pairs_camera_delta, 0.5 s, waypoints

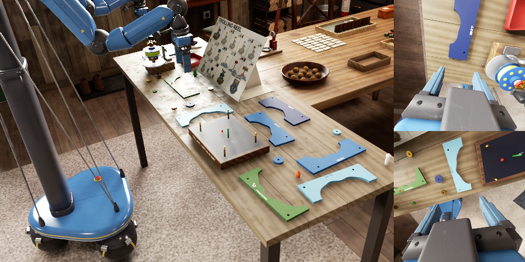R -52 -262 1487, 8 84 54, 31 49 -81, 94. L -302 -572 2130, 8 84 54, 39 47 -79, 68. Base. Camera 830, -8 -84 -54

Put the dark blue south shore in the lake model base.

R: position x=+6 y=+57 z=+37 | L: position x=+4 y=+61 z=+41 rotation rx=+0.1 ry=-0.6 rz=-0.4
